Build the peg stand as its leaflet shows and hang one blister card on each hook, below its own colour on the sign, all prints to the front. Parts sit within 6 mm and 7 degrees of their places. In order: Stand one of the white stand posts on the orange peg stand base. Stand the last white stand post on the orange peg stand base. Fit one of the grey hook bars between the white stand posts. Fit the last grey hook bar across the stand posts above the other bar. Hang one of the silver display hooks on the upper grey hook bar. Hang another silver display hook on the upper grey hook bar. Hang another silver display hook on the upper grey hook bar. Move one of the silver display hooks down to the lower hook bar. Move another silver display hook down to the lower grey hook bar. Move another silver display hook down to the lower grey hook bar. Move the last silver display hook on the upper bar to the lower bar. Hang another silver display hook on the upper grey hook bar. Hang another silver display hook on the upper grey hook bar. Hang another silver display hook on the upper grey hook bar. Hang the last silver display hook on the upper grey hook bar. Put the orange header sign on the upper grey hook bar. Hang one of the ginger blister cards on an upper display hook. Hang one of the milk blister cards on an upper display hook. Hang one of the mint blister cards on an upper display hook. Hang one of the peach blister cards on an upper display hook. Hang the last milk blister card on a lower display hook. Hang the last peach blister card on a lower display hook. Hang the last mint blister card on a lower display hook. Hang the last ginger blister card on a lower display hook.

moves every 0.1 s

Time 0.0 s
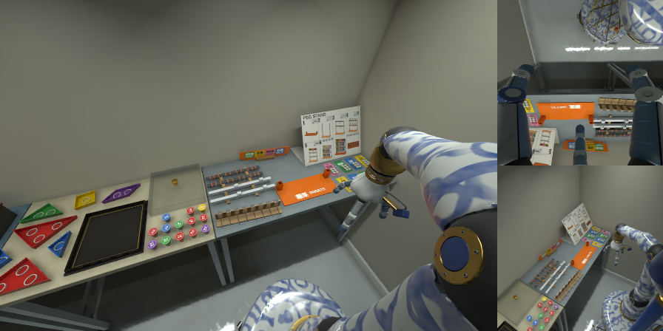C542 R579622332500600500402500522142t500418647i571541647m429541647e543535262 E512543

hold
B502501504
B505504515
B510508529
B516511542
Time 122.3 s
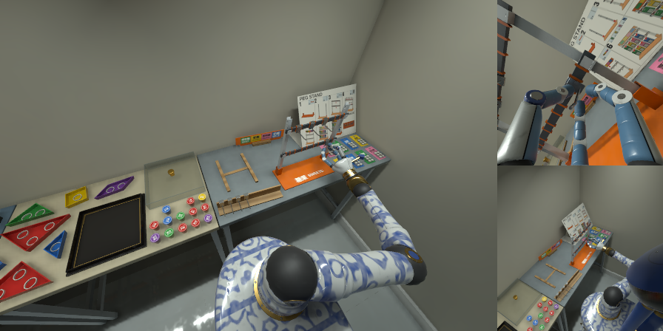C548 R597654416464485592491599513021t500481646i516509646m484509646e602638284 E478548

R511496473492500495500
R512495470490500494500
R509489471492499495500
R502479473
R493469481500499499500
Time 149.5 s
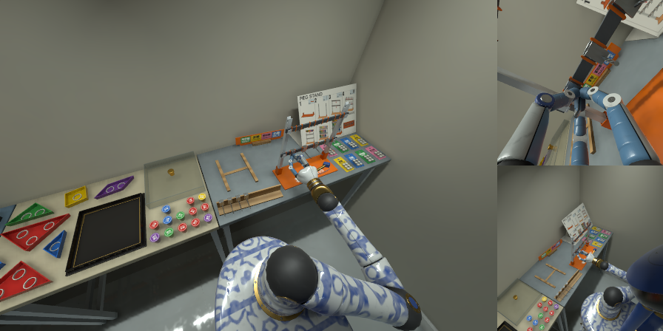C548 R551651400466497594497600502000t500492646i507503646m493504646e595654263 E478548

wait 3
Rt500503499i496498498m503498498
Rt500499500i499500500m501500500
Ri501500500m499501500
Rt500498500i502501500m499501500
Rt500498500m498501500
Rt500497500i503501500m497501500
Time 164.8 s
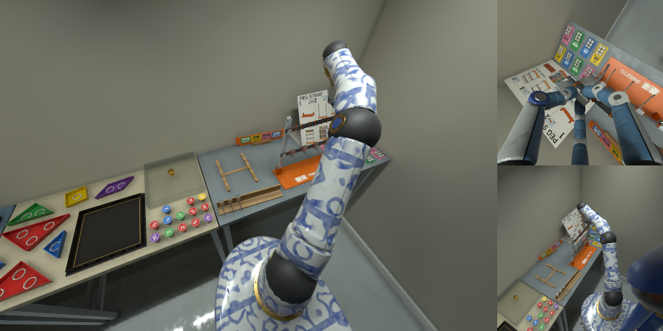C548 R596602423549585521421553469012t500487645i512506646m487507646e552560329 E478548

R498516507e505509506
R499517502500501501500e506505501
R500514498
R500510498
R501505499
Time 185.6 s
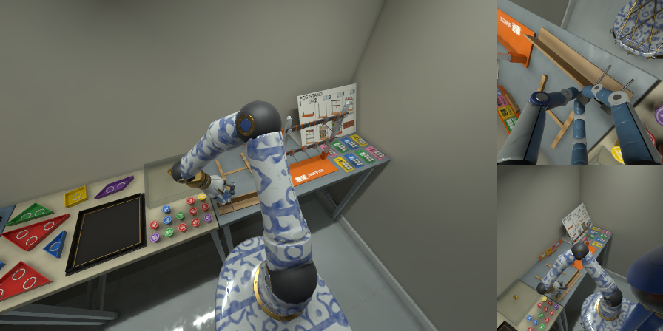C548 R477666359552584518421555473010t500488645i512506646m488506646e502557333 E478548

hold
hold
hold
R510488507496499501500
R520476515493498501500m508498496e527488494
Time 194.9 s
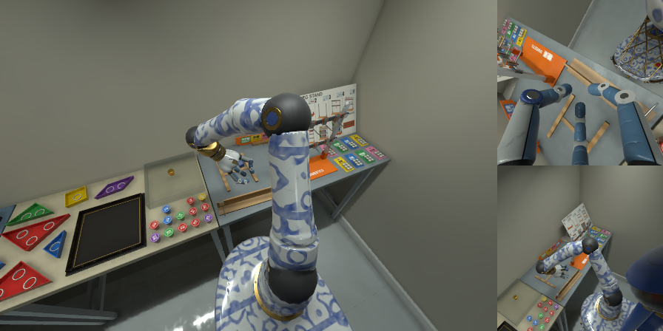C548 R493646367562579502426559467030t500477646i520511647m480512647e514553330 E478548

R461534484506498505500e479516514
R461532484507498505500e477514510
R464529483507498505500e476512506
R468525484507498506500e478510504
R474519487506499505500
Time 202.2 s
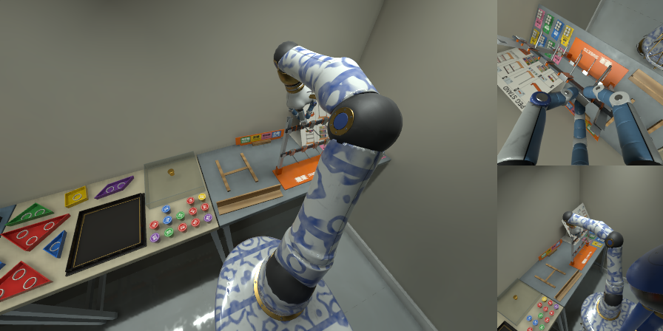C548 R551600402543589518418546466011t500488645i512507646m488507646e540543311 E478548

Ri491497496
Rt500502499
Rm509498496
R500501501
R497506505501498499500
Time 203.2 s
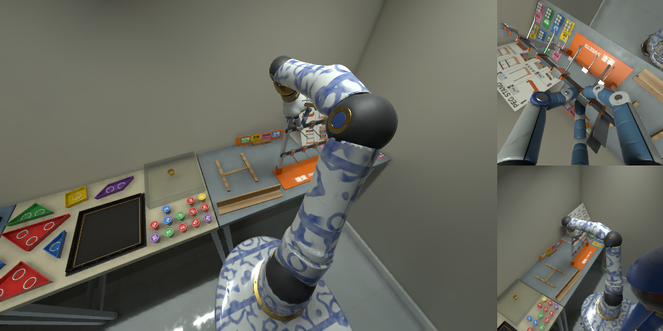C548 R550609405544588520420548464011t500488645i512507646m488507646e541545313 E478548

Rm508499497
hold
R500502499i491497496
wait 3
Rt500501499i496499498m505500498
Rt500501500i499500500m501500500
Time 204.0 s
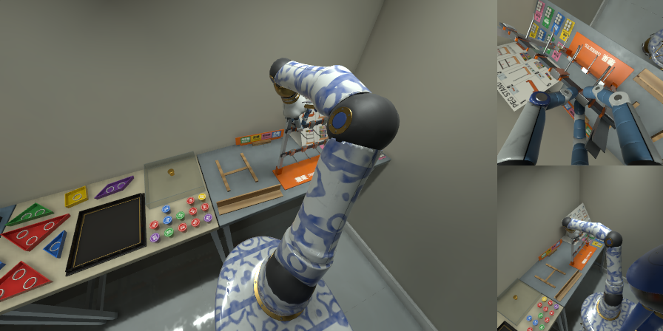C548 R550610405544588521420548464011t500487646i512507646m487506646e541544313 E478548

Rt500499500i501501500m499501500
Rt500498500i501501500m499501500
Rt500498500i502501500m499501500
Rt500497500i503502500m498502500
Rt500492500i505503500m495504499
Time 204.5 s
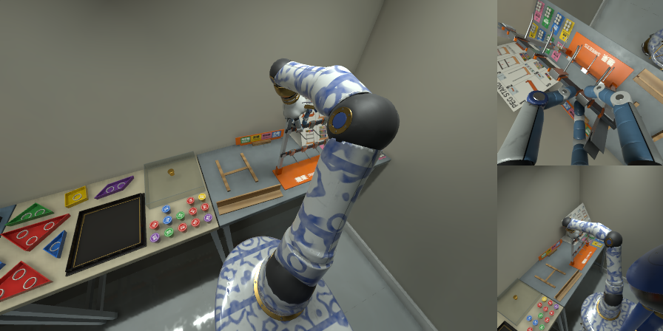C548 R550610405544588521420548464017t500484646i514508646m484508646e541544313 E478548

Rt500491501i505503501m494505500
Rt500494501i504502501m496503501
Rt500498501m499501501
hold
Rt500501500
Ri501500500
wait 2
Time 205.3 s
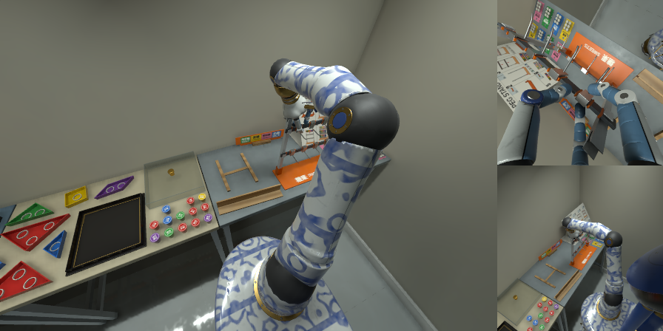C548 R550610405543588521420548464030t500477647i520511647m480511647e541544313 E478548

R500485501500501500500
R499470502501502501500t500501500i499500500m501500500
R497464506504506501500t500504498i495497498m505497498
R495466511508511502500t500502500i498499500m502499500
R491475515510514502500t500503499i496498499m504498499
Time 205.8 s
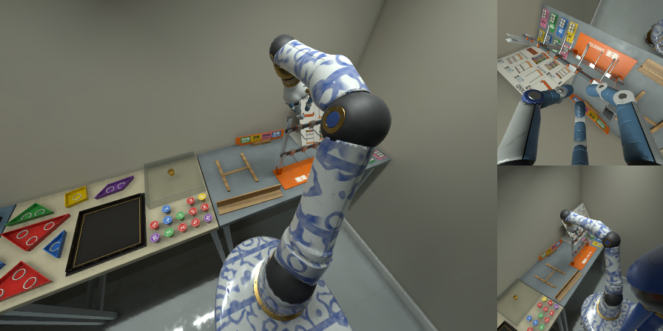C548 R548595409544587522415548478024t500480646i517510646m483510646e539544314 E478548

R488484515511514502500t500505498i494496497m506496497
R486493516511515503500t500499501i501501501m499501501
R485499517511515503500i503502501e495508515
R483507518511515503500e494509516
R481513518512515503500t500499500e492509515
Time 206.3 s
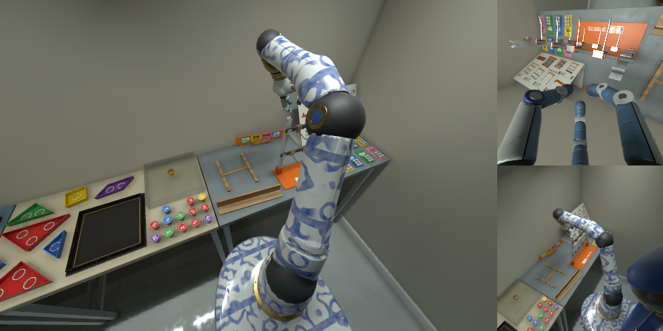C548 R541593417546585526411545508024t500479647i517510646m483510647e535548322 E478548

R479519518512514503500
R479524518511514503500
R478528518511514503500
R477531518511515503500
R476534517511515504500
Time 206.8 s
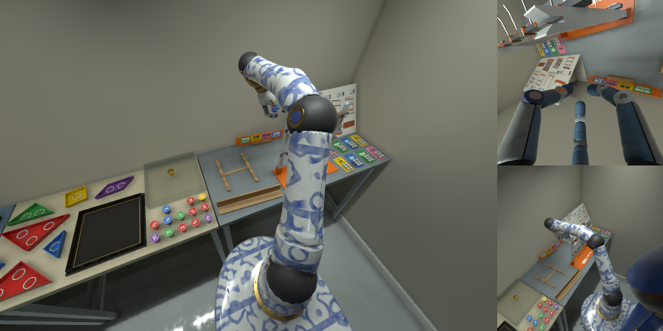C548 R529608427550581530417534544026t500479646i518511646m482511647e529554332 E478548

R475537518511514504500
R475540517511514504500
R474541517511514504500
R475541516511514504500
R475541516511514504500e482528521
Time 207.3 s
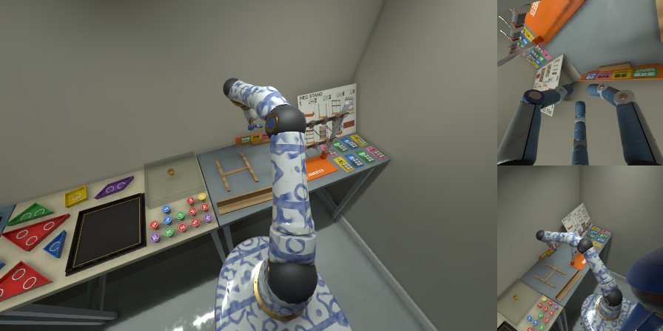C548 R515630436553579532431518570026t500479646i518511646m482511647e519566343 E478548

R475541516511514504500e481531520
R476541515511515504500e478533518
R477539513511515504500e477534516
R478537512511514504500
R480533511510513504500
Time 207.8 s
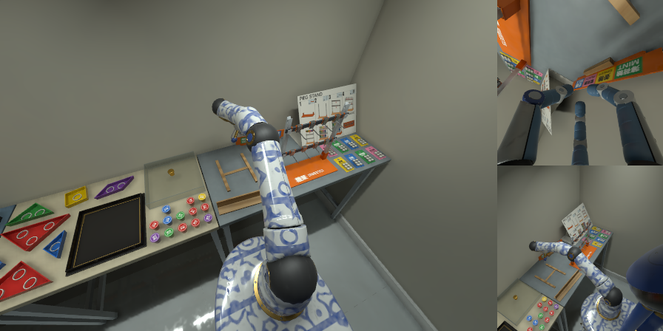C548 R503652444556577532453498588026t500479646i518511646m482511647e507585353 E478548

R482528510509511504500
R487520507508509503500
R491513505506506502500
R495506502503503501500
R499502501
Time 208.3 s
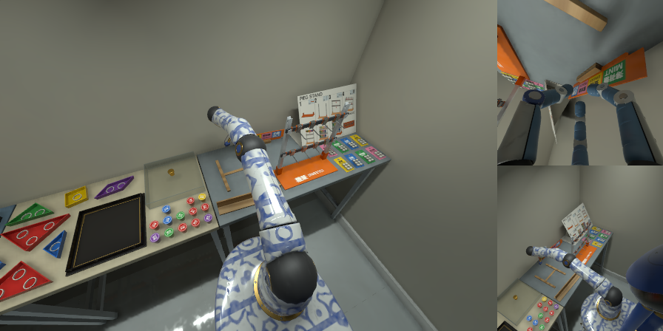C548 R498660446557576532465488593026t500479646i518511646m482511647e499597355 E478548

hold
hold
hold
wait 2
B502496501
B506485501
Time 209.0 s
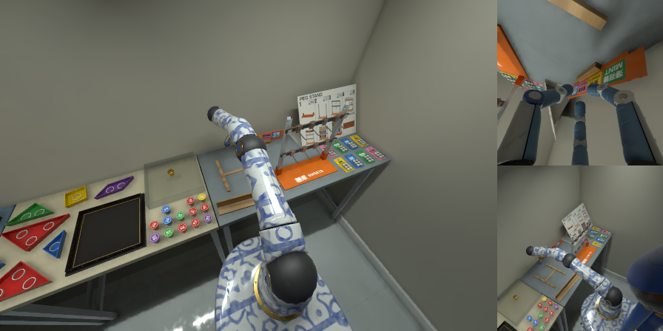C548 R498660447557575532464488593026t500479646i518511646m482511647e499597355 E478548

B512471502
B516459503
B518453504
B518454503
B515462502
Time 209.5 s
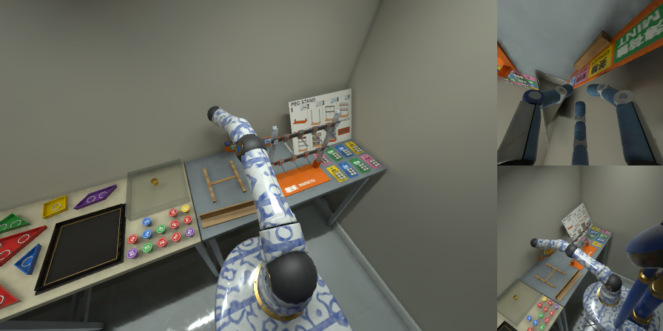C548 R498660447557576532464488593026t500479646i518511646m482511647e498597355 E478548

B510475502
hold
hold
hold
hold
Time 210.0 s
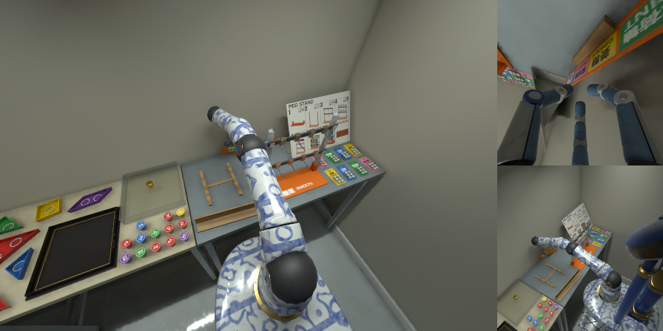C548 R498660447557576532464488593026t500479646i518511646m482511647e499597355 E478548

hold
hold
hold
hold
R499513504
R498526507
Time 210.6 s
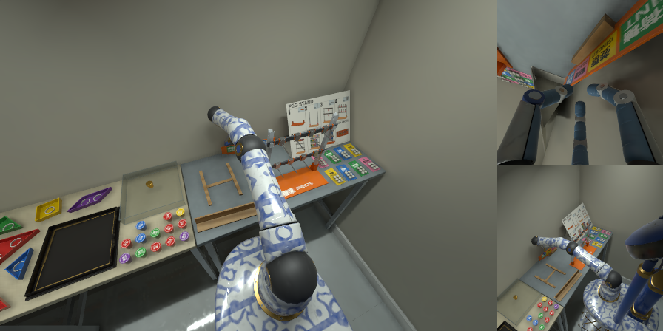C548 R498662447557576532465488593026t500479646i518511646m482511647e498599356 E478548

R498527506
R500519502
R500514500
R500512500
R500507501500500501500
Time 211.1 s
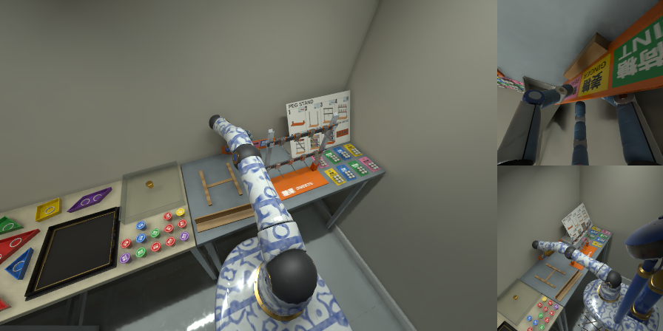C548 R497672449557576532465488593026t500479646i518511646m482511647e496608356 E478548

R500503500
hold
Rt500502500i498499500m503498499
Rt500505500i496498500m505497499
Rm505497500
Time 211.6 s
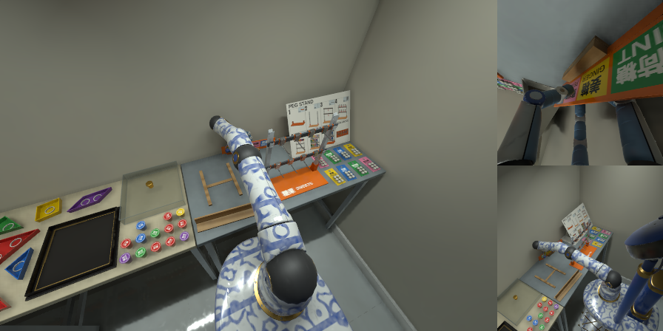C548 R497673449557576532465488593022t500481646i517510646m484509646e496608356 E478548

Rt500505500i496498500
Rt500505500i496497500m504498500
Ri496497500m505497500
Rt500505500i496497500
Rt500505500i496498500m504497500
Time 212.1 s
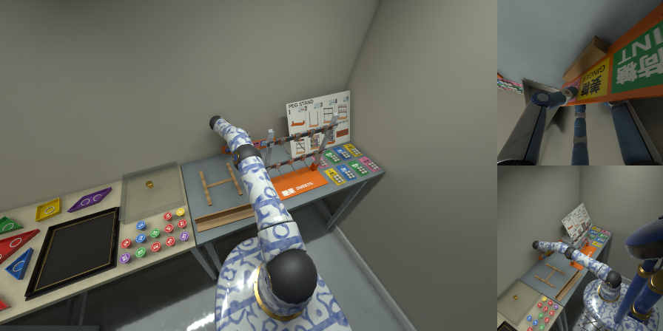C548 R497673449557576532465488593008t500488647i511506647m490506647e496608356 E478548

Rt500499500i496498500m505497500
Rt500499500i499500500
Rt500504498i497498498m503497497
Rt500509496i493495495m507495494
Rt500513494i488493492m512493491
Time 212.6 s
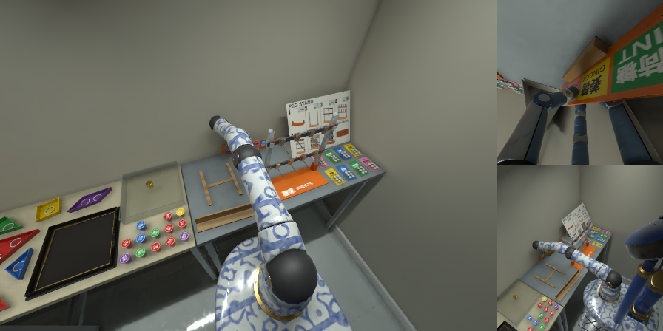C548 R497673449557576532465488593003t500489647i508505646m494505646e496608356 E478548

Rt500512494i487492492m513492491
Ri488492493
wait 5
R501499500
hold
hold
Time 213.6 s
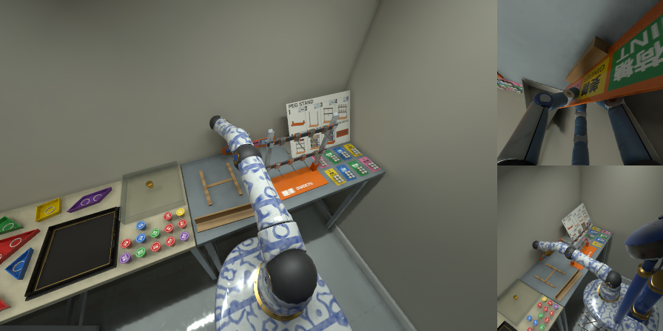C548 R498673449557576532465488593000t500491646i506505646m494505646e496608356 E478548

hold
R500491500
R500482500
R501478499
R501481499
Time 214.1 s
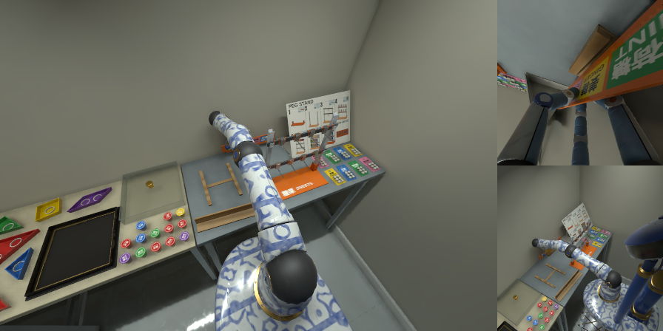C548 R498666449557576532465488593000t500491646i506505645m494505646e496605356 E478548

R500489500
R500496500
hold
hold
R504485493499501501500
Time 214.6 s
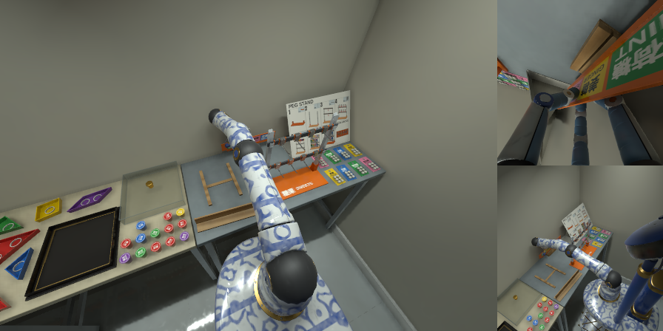C548 R498664448557576531465488593000t500491646i506505645m494505646e497603356 E478548

R507470485498501502500
R512458479498501503500
R514454477497502504500e528452487
R516452476497502504500
R518452476497501503500
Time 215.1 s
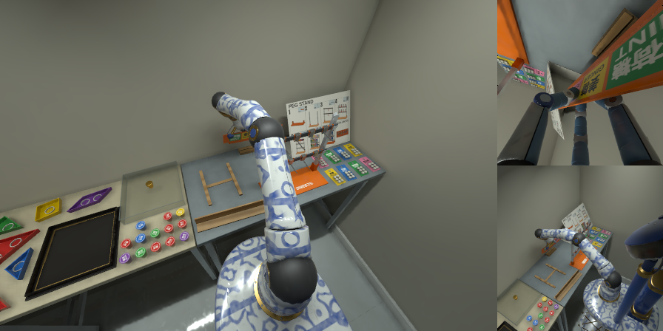C548 R504641437553580528467489594000t500491646i506505645m494505646e509579350 E478548

R519452476
R520453477498500501500
R522454478498500501500
R524454478e519472477
R525455478498500500500
